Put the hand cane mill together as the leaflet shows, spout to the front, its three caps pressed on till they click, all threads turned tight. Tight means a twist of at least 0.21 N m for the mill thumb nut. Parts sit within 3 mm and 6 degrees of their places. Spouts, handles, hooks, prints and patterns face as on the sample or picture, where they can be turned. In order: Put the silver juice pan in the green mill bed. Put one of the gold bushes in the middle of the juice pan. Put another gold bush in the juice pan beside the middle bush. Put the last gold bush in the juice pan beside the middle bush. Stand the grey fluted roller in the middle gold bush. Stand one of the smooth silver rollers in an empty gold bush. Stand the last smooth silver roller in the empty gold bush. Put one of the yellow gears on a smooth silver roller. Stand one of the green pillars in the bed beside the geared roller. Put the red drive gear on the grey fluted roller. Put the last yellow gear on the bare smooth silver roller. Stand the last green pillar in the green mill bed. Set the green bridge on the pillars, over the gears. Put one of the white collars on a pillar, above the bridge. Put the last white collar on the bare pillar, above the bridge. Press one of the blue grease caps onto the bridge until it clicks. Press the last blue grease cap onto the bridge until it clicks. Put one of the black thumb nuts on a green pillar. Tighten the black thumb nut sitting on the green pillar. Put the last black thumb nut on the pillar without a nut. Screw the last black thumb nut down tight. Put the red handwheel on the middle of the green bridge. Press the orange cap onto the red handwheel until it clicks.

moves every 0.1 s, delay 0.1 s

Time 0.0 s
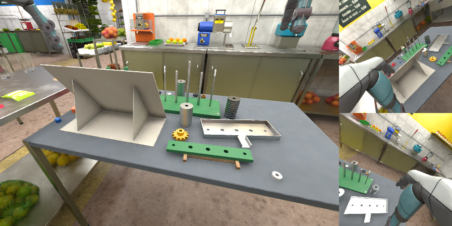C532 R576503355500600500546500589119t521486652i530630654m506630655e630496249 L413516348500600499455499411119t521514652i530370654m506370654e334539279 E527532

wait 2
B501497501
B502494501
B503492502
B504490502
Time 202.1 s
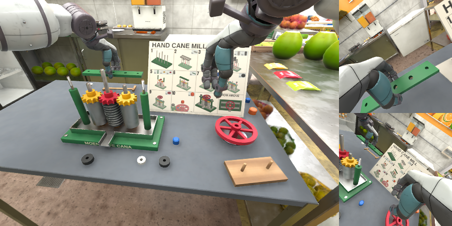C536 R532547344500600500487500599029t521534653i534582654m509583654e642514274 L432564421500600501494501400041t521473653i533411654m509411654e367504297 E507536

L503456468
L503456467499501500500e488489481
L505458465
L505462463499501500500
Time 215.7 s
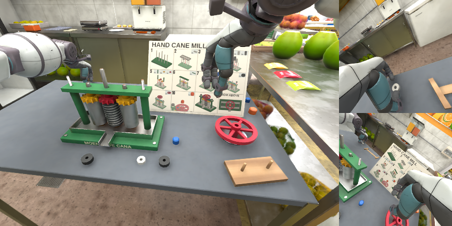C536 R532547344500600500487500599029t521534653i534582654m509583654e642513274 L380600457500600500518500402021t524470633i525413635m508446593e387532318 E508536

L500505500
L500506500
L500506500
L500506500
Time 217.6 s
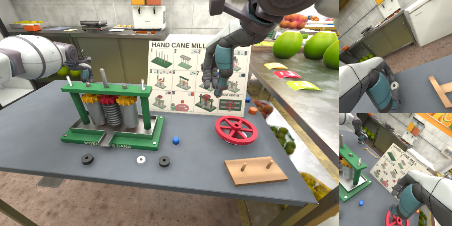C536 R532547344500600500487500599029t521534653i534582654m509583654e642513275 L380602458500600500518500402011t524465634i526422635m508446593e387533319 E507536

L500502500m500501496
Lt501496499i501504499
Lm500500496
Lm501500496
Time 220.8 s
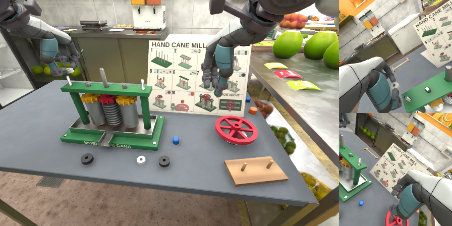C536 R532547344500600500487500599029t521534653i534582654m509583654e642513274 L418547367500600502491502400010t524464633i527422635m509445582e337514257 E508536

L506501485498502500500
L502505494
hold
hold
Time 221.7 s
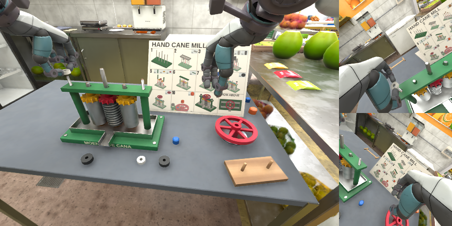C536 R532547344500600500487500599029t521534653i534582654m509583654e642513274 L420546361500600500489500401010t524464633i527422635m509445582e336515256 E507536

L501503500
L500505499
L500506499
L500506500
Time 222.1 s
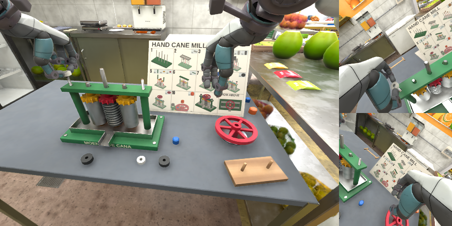C536 R532547344500600500487500599029t521534653i534582654m509583654e642513274 L420548361500600500489500401010t524464633i527422635m509445582e336516256 E508536

L500505500
L500504500
hold
hold
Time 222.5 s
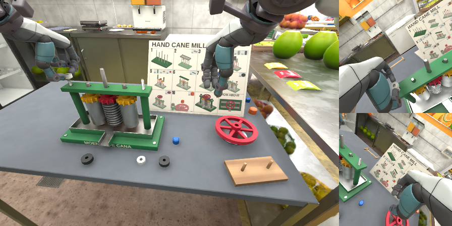C536 R532547344500600500487500599029t521534653i534582654m509583654e642513274 L420550361500600500489500401010t524464633i527422635m509445582e336516255 E507536

hold
L500506500
L500512500
L500514500
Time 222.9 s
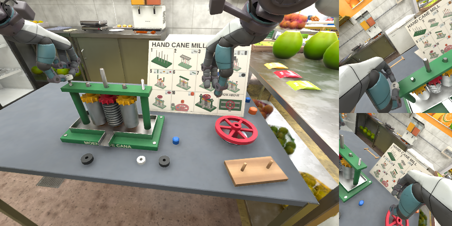C536 R532547344500600500487500599029t521534653i534582654m509583654e642513275 L420552361500600500489500401010t524464633i527422635m509445582e336517255 E508536

L500512500
L500508500
L500505500
hold
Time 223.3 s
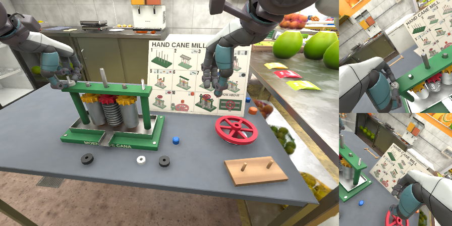C536 R532547344500600500487500599029t521534653i534582654m509583654e642513275 L420556361500600500489500401010t524464633i527422635m509445582e335518255 E507536

hold
hold
Lt501499499i500502499
Lt500499500i500501500
L500500500t500501500i500499500
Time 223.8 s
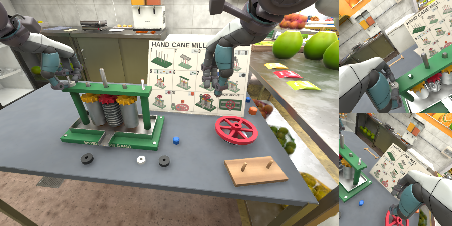C536 R532547344500600500487500599029t521534653i534582654m509583654e642513275 L420556361500600500489500401010t524464633i526422635m509445582e335518255 E507536

hold
Lt500502500i500499500
Lt500502500i500498500
Lt500505501i500496500
Lt500503500i500495500
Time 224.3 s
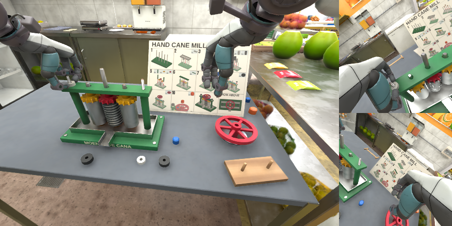C536 R532547344500600500487500599029t521534653i534582654m509583654e642513274 L420556361500600500489500401014t524467633i527420635m509445582e335518255 E507536

L500499500t500501500i500497500
L500492500t500502499i499496500m500500503
L502484496500501500500t500501500i499497500m500500507
L511485482500506500500m500500508
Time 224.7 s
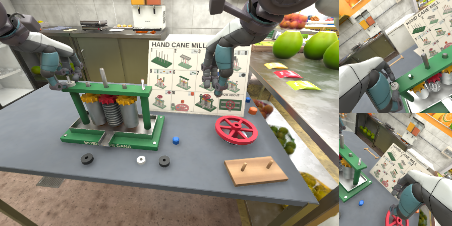C536 R532547344500600500487500599029t521534653i534582654m509583654e642513274 L420554361500600500489500401019t524470633i526415635m509445583e336517255 E507536

L521491468500512500500m500500507e495509492
L526497459500516500500m500500505
L528500455500517500500
L531501456499517500500
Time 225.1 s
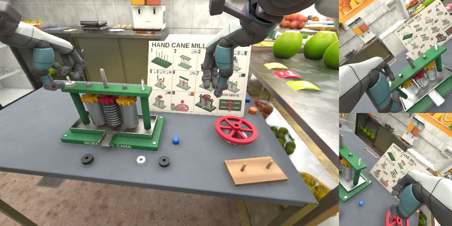C536 R532547344500600500487500599029t521534653i534582654m509583654e642513275 L429551347500600501471501404020t524471633i526414635m509446592e333522251 E507536

L535501458499517500500
L539501462499518499500
L541502466499518499500
L542508472499518500500
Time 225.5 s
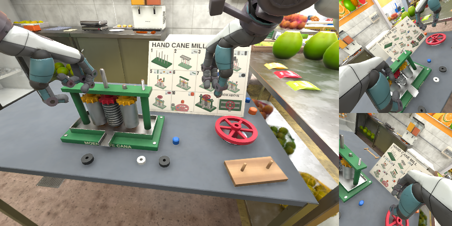C536 R532547344500600500487500599029t521534653i534582654m509583654e642513275 L445551329500600501447501415020t524471633i526414635m509446593e334519251 E508536

L541516478499518500500
L536529487499519499500e508496519
L530541494499519499500
L525548500499518499500
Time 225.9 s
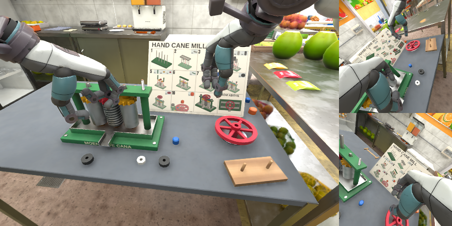C536 R532547344500600500487500599029t521534653i534582654m509583654e642513275 L461560321499600501426500433020t524471633i526414635m509446593e337516259 E508536

L523550502499517499500
L522551502500517499500
L522550502500517499500e513505528
L521548503500516499500e515506530
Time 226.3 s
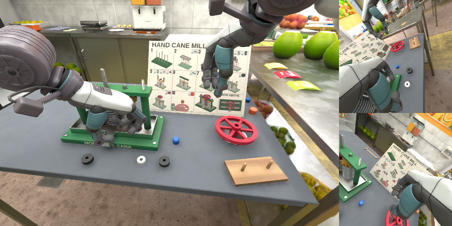C536 R532547344500600500487500599029t521534653i534582654m509583654e642513275 L471581322499600500411500454020t524471633i526414635m509446593e343516270 E507536

L519544503500515500500e515504529
L514533502500511500500e513506523
L509521501500507499500e509503514
L504510500e505500506
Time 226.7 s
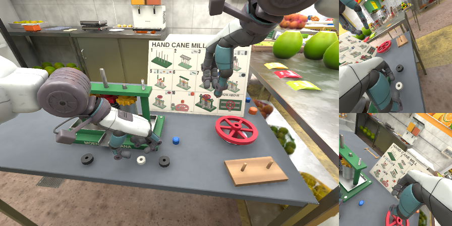C536 R532547344500600500487500599029t521534653i534582654m509583654e642513274 L478597322500600500404499471020t524471633i526414635m509446593e349517280 E508536

L501503499500501500500e501501502
L500500500
hold
hold
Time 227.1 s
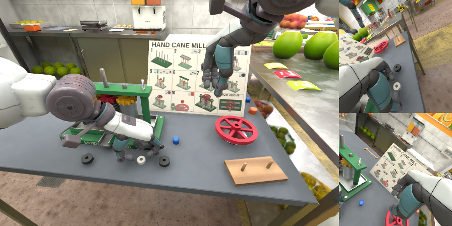C536 R532547344500600500487500599029t521534653i534582654m509583654e642513275 L478598323500600500404500473020t524471633i526414635m509446593e349517281 E507536

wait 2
L500501499
L501503499
L502504499
L501505500501501500500
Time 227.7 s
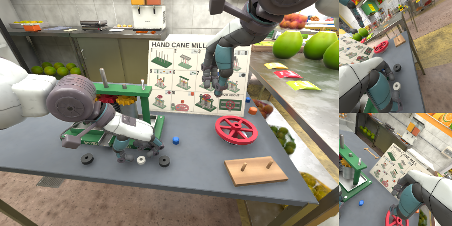C536 R532547344500600500487500599029t521534653i534582654m509583654e642513274 L479599322500600500404500473020t524471633i526414635m509446593e349517281 E507536

L500505500
L500505500
L500505500
L500505500
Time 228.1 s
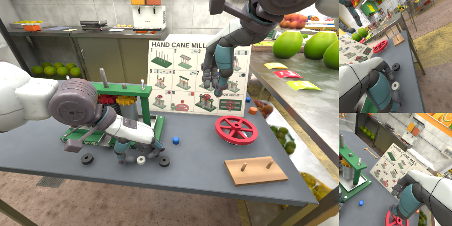C536 R532547344500600500487500599029t521534653i534582654m509583654e642513274 L479601322500600501403500474020t524471633i526414635m509446593e350518282 E507536

L500500500
Li499499501
hold
hold
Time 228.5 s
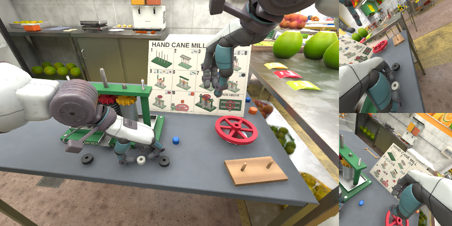C536 R532547344500600500487500599029t521534653i534582654m509583654e642513275 L479601322500600501403500474020t524470633i525414635m509446593e350518282 E507536

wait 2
Lt500499500i500501500
Lt500495500i500504500
Li500505500
hold
Lt500498500i500505501
Li501505501
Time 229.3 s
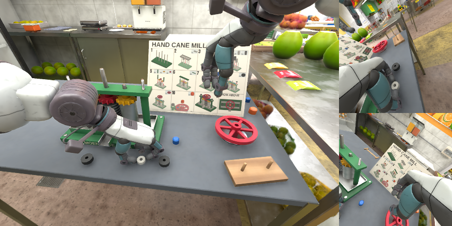C536 R532547344500600500487500599029t521534653i534582654m509583654e642513275 L479601322500600501403500474013t524466634i526419635m509446593e350518282 E507536

Lt500499500i501505500
Lt500497500i501505500
Lt500500499i500501499
Lt500498498i500502498m500500496
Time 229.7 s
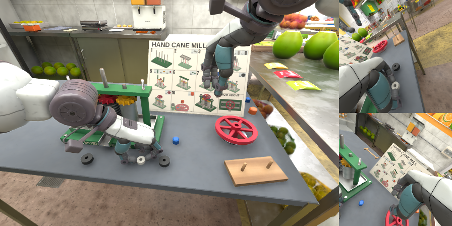C536 R532547344500600500487500599029t521534653i534582654m509583654e642513275 L479601322500600501403500474010t524465634i527423636m509446593e350518282 E507536

hold
Lt500496499i500504499m500500496
Lt500498500i500503500m500500496
Lt500499500i500502500m500500496
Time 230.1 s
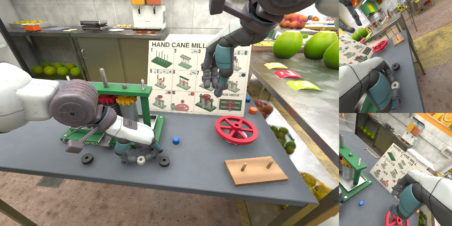C536 R532547344500600500487500599029t521534653i534582654m509583654e642513274 L479601322500600501403500474010t524464633i526423635m509446588e350518282 E507536

hold
hold
L500495500
L500487500
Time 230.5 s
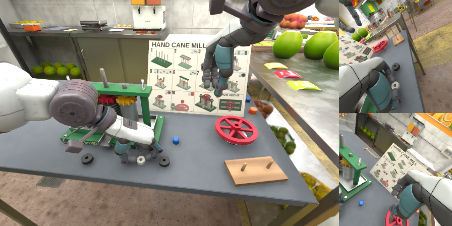C536 R532547344500600500487500599029t521534653i534582654m509583654e642513274 L479600322500600501403500474010t524464633i526423635m509446585e350517282 E507536

L500476504500503500500
L500466510500507500500
L501458516500510500500
L502456520499513500500e508491508
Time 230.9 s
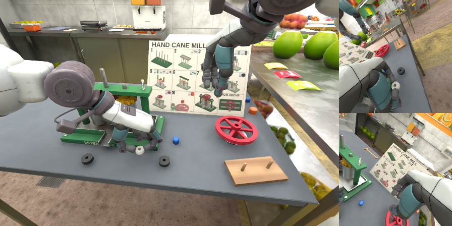C536 R532547344500600500487500599029t521534653i534582654m509583654e642513275 L479587326500600501402500483010t524464633i526423635m509446585e350513281 E507536

L502455521499515500500e510492511
L502455522500515501500i500503499e513491514
L502454522500515501500t501497499i501504499m500500499
L502455522499515501500m500500498
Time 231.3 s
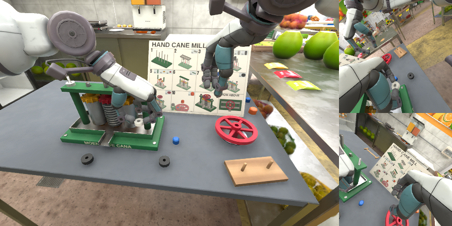C536 R532547344500600500487500599029t521534653i534582654m509583654e642513275 L480567336500600501400500505010t524464633i526423635m509446585e355509286 E507536

L502456522499514501500t501496499
L502457524500514501500m500499498
L502462527500514500500m500499498
L503471531500513500500
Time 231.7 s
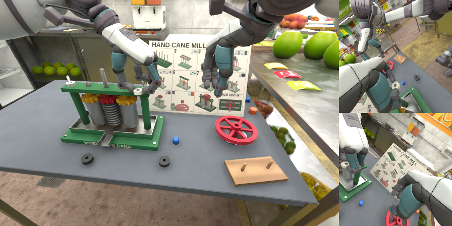C536 R532547344500600500487500599029t521534653i534582654m509583654e642513275 L480548346501600501404501527010t525464634i527424635m509445582e364503294 E507536

L502487526500510501500
L501501517500506501500
L500505508500502501500
hold
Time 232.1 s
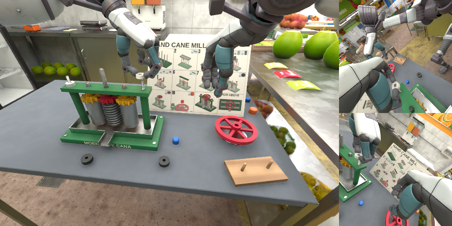C536 R532547344500600500487500599029t521534653i534582654m509583654e642513274 L481546354501600500407501537010t525464634i527424635m509445581e371503300 E508536

L500501500
hold
hold
hold
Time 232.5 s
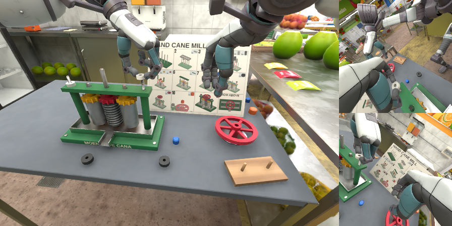C536 R532547344500600500487500599029t521534653i534582654m509583654e642513274 L481546354500600500407500537010t525464634i527424635m509445581e371502300 E507536

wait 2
L500500501
L501501502501500501500
L502503502501500502500
L502503501
